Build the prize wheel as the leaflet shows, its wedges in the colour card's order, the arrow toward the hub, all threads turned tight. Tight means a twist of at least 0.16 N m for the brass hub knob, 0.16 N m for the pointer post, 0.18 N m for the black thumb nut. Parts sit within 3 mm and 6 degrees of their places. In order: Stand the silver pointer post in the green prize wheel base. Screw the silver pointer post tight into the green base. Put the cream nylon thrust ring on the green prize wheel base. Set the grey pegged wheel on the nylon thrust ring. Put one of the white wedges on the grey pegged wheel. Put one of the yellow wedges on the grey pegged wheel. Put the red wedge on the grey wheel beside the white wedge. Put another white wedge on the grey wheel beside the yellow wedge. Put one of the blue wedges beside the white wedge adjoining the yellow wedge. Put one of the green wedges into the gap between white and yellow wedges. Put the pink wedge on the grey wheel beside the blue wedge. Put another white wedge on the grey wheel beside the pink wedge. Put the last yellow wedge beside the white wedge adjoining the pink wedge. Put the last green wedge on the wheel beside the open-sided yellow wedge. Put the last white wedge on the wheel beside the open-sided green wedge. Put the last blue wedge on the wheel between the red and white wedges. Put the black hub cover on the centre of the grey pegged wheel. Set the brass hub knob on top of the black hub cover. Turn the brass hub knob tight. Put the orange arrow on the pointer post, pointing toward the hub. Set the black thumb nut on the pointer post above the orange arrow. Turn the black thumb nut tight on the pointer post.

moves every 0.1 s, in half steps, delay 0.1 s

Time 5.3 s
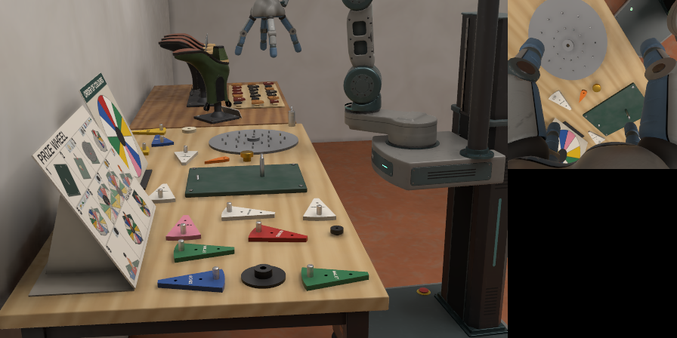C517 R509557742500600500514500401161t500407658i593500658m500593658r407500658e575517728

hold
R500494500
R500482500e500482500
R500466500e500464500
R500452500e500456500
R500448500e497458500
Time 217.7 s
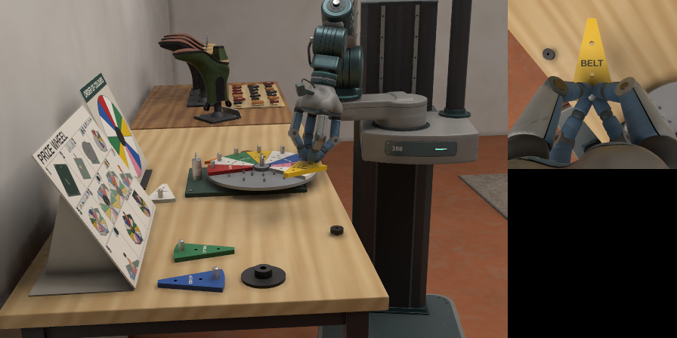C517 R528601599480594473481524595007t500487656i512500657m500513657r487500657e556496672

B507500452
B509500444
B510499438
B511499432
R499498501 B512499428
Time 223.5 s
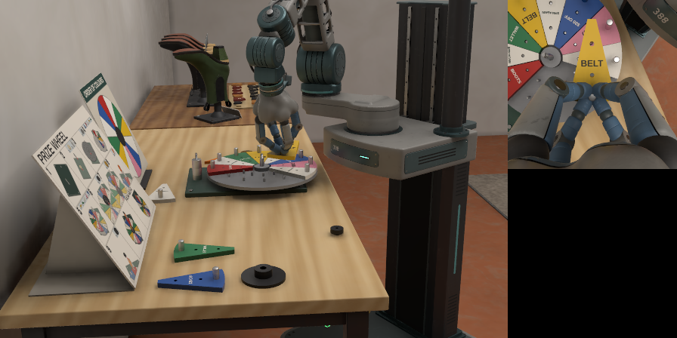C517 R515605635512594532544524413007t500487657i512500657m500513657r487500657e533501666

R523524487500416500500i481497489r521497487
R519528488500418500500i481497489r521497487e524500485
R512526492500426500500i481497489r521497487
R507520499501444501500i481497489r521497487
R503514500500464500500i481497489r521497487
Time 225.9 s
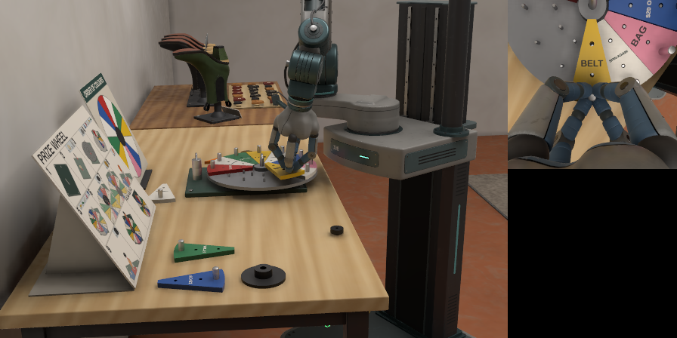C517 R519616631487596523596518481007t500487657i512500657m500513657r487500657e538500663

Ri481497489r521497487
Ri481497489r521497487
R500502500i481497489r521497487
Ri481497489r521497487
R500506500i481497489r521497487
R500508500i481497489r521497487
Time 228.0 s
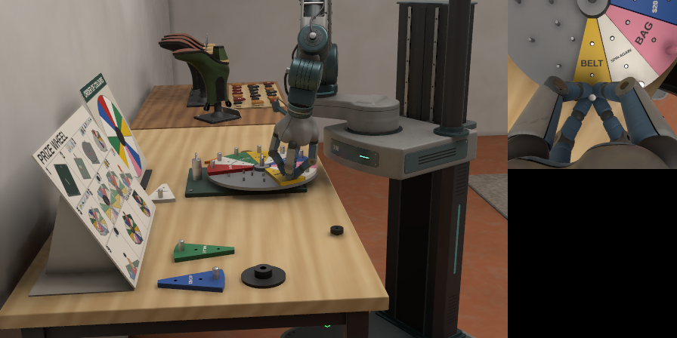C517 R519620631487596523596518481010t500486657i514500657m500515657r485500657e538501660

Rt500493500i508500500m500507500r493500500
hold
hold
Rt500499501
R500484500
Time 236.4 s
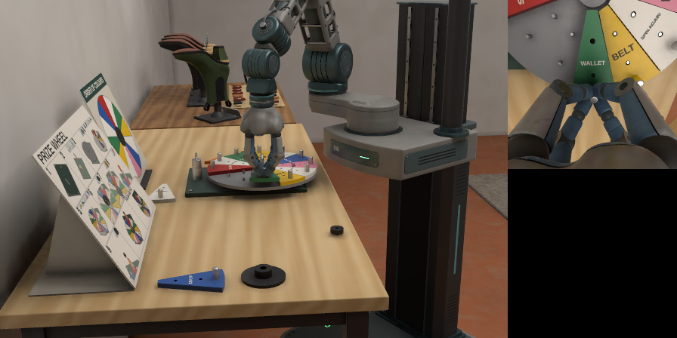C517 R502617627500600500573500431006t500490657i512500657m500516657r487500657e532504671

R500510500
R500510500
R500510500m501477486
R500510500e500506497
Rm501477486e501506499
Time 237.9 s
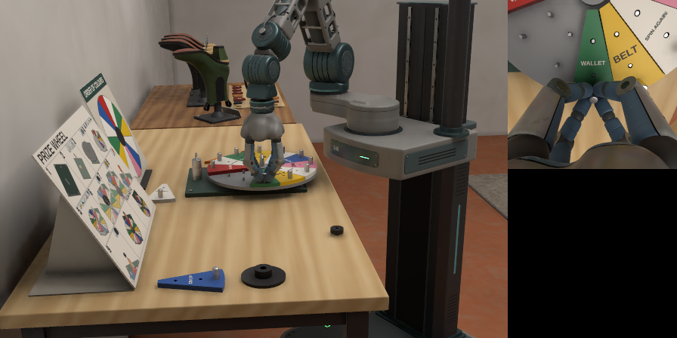C517 R502621627500600500573500431013t500487658i515500658m500519657r484500657e531505669

Rt500494500i505500500m500502500r496500501
R500498500m500498500
R500482500m500497500r501500500
R497462500
R489446494500504500500
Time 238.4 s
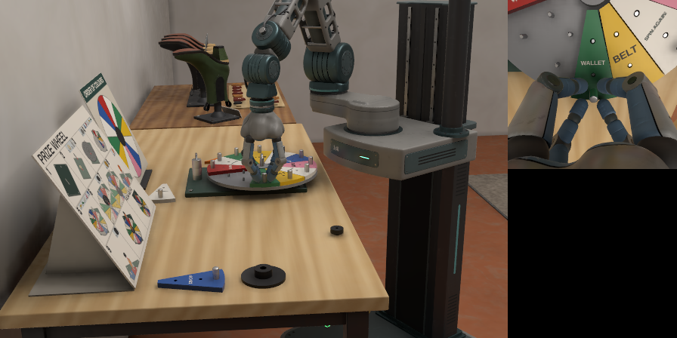C517 R502619627500600500573500431026t500478658i523500657m500523657r477500658e532505670

R472440485500506500500
R443454471500508500500
R415476462500508500500
R391494471501510499500
R377498486500512500500e430536467
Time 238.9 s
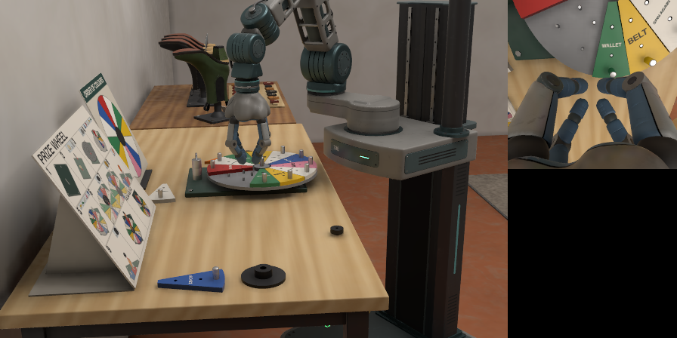C517 R491607622500600500569500428026t500478658i523500657m500522657r478500657e528504670

R371500500499512501500e431538477
R371502512499512501500e430540484
R371506517499512501500
R373512520499512501500
R389526519500510503500
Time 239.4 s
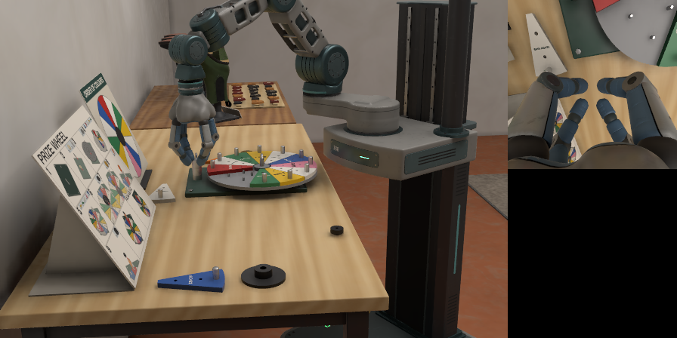C517 R457607622501600500561499420026t500478658i523500657m500522657r478500657e509514663

R409540514500508503500
R442546508500508503500
R472544505
R490530501
hold
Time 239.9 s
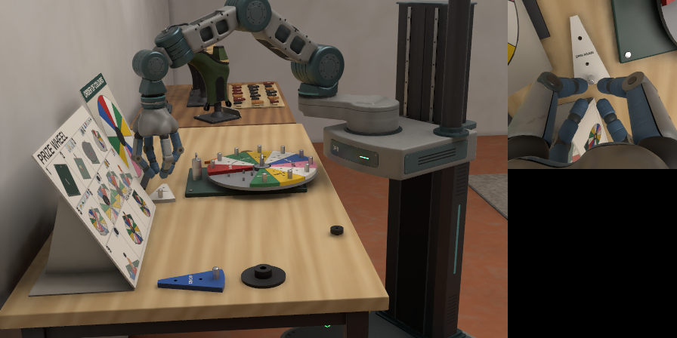C517 R437617626501600500554500416026t500478658i523500657m500522657r478500657e494525659

R500500500500502500500
hold
R501500499
R501502499
R501514499
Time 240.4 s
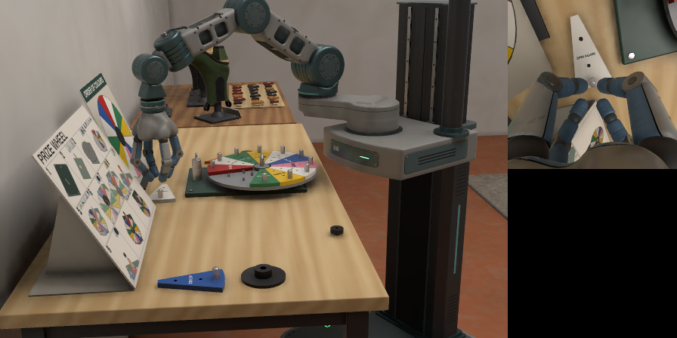C517 R436618626500600500554500416026t500478658i523500657m500522657r478500657e494525659

R500530500
R500542500
R501544501
R500532500
R500520500
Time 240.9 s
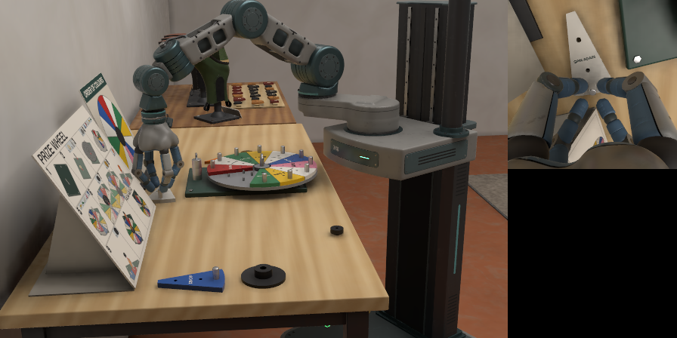C517 R436626626501600500554500416026t500478658i523500657m500522657r478500657e492528658

R500510500
hold
hold
hold
Rt500505500i495500500m500496500r505500500
hold
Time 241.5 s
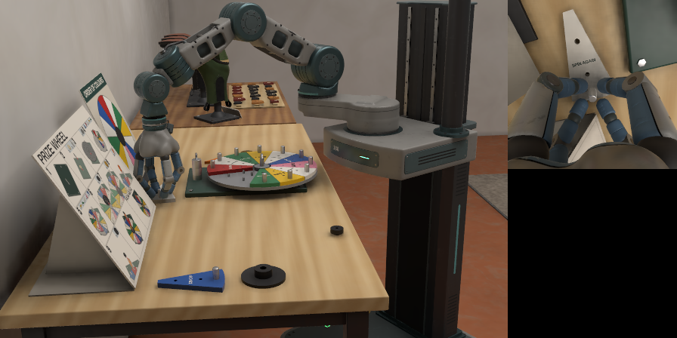C517 R436629626500600500554500416025t500478658i523500657m500522657r478500657e491530657

Rt500505500i495500500m500495500r505500500
Rt500505500i495500500m500495500r505500500
Rt500505500i495500500m500495500r505500500
Rt500505500i495500500m500495500r505500500
Rt500506500i495500500m500495500r505500500
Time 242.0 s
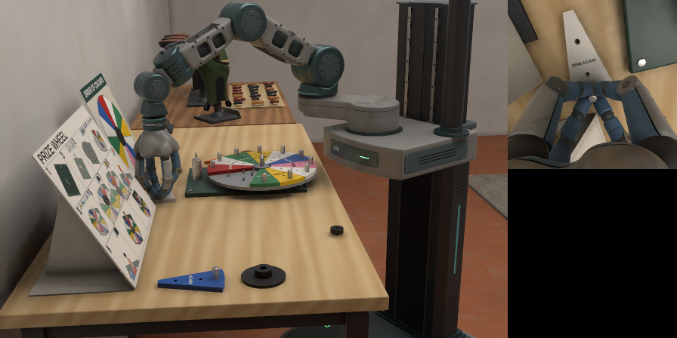C517 R436629626500600500554500416011t500486658i515500658m500515658r485500658e491530657

Rt500503498i496500498m500496498r504500498
Rt500508495i488500493m500488493r512500493
Rt500512492i481500488m500481488r519500488
R501492499t500514492i479500487m500479487r521500487
R501474499i480500488m500480488r520500488
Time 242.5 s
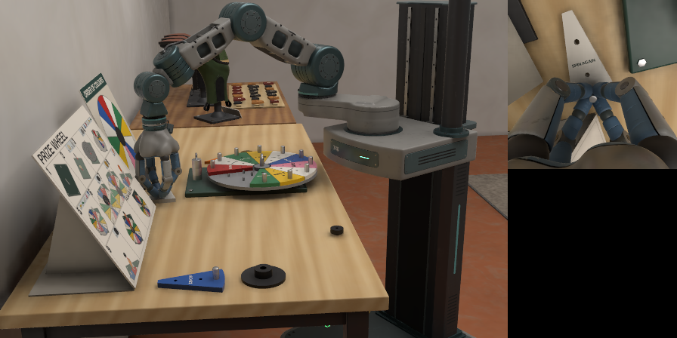C517 R436629626500600500554500416007t500488657i513500657m500514657r487500657e491530657

R507456499500504500500e518480510
R518442499500512500500e528470515
R538442497500520500500e538464517
R568454494500526500500e552456517
R594472491500528500500e566448518
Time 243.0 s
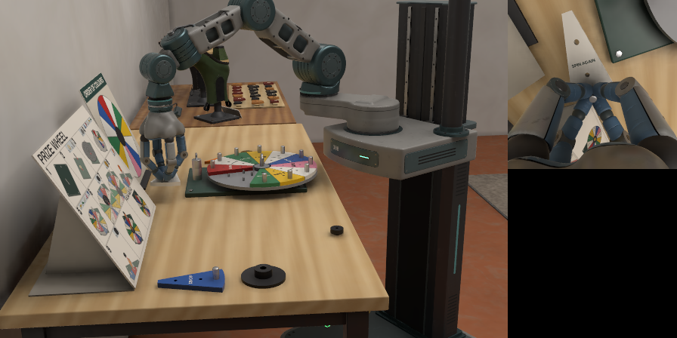C517 R442617625500600500544500410007t500488657i513500657m500513657r488500657e497523660

R609486493500528500500e567454516
R612496499501530499500
R613500509500530497500
R601500517500528497500
R586500524500524497500
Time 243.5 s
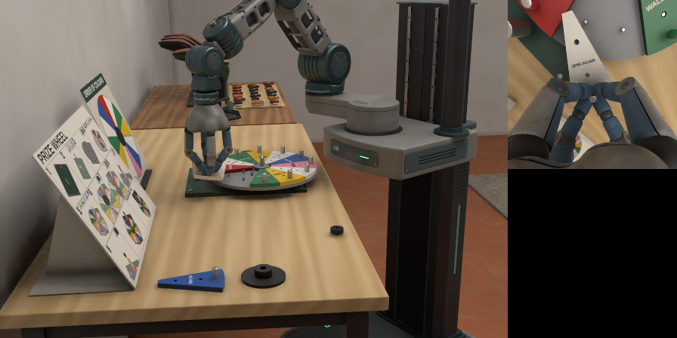C517 R471614625499600500519500402007t500488657i513500657m500513657r488500657e515511665

R564502525500518500500
R546502520500512500500
R531500512500508497500
R518502508500506497500
R510502505
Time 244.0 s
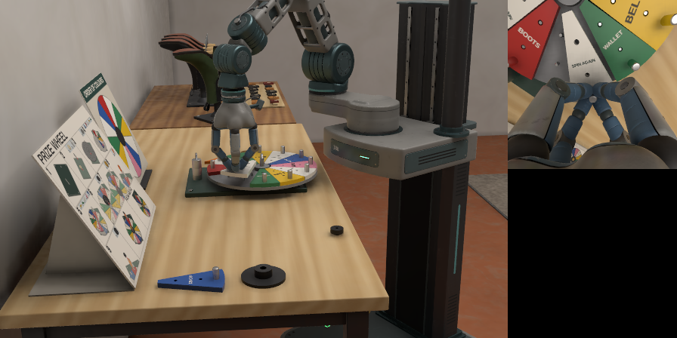C517 R485614630499600500505500400007t500488657i513500657m500513657r488500657e525506671

hold
hold
hold
R500500500
R500504500500502500500
R499510501500504500500
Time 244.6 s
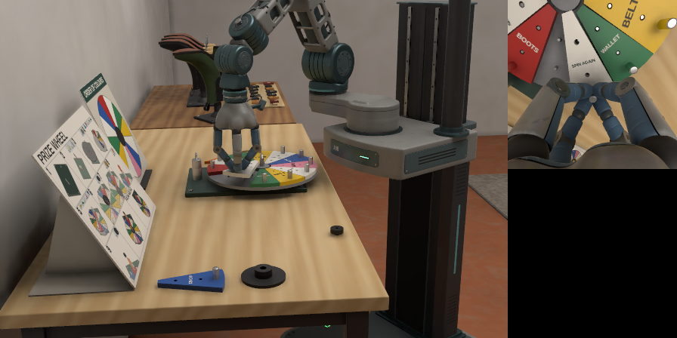C517 R486615630500600500504500400007t500488657i513500657m500513657r488500657e526506671

R499512501
R499512501
R500510500
R500510500
R500510500
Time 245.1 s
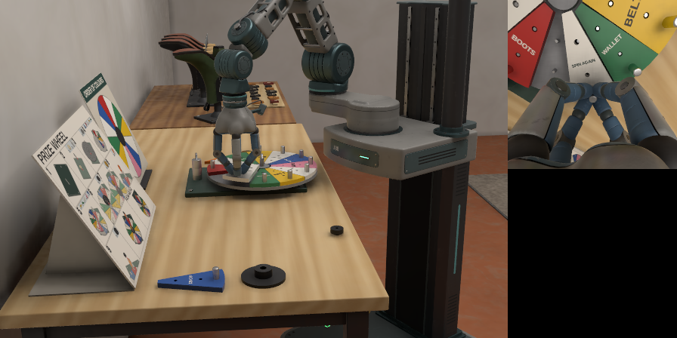C517 R485618630500600500503500400007t500488657i513500657m500513657r488500657e525506670

R500510500
R500510500
R500510500
R500508500
R500504500
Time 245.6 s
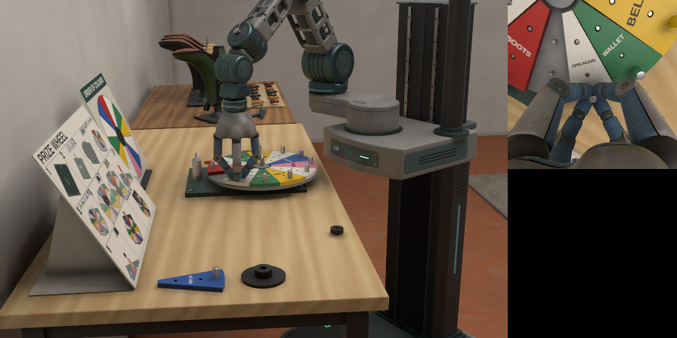C517 R485621630500600500503500400007t500488657i513500657m500514657r488500657e523507669

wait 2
Rt500506497i490500495m500490495r510500495
Rt500501500i499500500m500501500r499500500
Rt500498500i502500500m500502500r498500500
Rt500496500i504500500m500504500r496500500
Rt500491499i508500499m500508499r492500499
Rt500491500i509500500m500508500r492500500
Rt500494500i505500500m500504500r495500500
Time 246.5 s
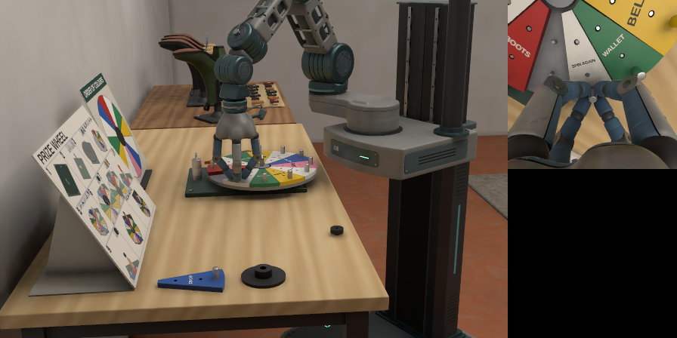C517 R485621630500600500503500400016t500483657i517500657m500518657r483500657e523508669

hold
R500490500
R500472500
R500448494500490500500
R498430483500474500500
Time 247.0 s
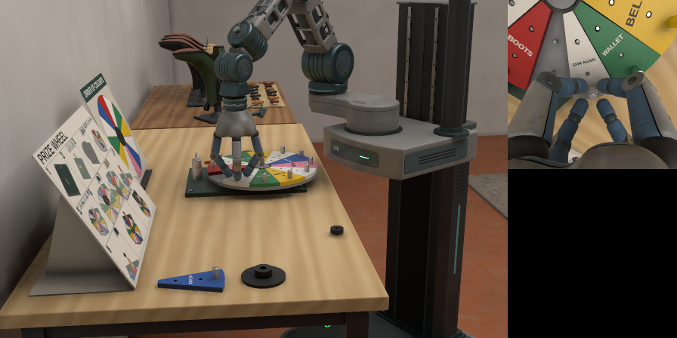C517 R485618630500600500503500400026t500477657i522500657m500522657r478500657e524507670

R493432457500462503500
R488448426500454503500e497504473
R485468399500448503500
R485488382500442503500
R485498374500440503500
